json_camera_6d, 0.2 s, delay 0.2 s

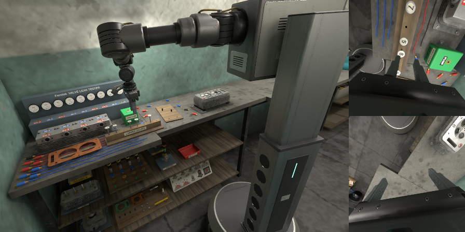R 588 -377 1184, 6 89 45, -97 -6 25, 110. L -227 -34 973, 4 87 49, -48 -41 77, 36. Base. Camera 1341, -6 -89 -45
{"right": {"position": [0.588, -0.377, 1.184], "rotation": [-0.246, 0.450, -0.858, -0.967, -0.059, 0.247], "gripper": 0.110}, "left": {"position": [-0.227, -0.034, 0.973], "rotation": [-0.876, 0.266, -0.401, -0.480, -0.412, 0.775], "gripper": 0.036}, "base": [0.000, 0.000, 0.000]}

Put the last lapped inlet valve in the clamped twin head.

{"right": {"position": [0.588, -0.377, 1.184], "rotation": [-0.246, 0.450, -0.858, -0.967, -0.058, 0.247], "gripper": 0.110}, "left": {"position": [-0.317, -0.002, 0.922], "rotation": [-0.876, 0.266, -0.402, -0.478, -0.372, 0.796], "gripper": 0.036}, "base": [0.000, 0.000, 0.000]}
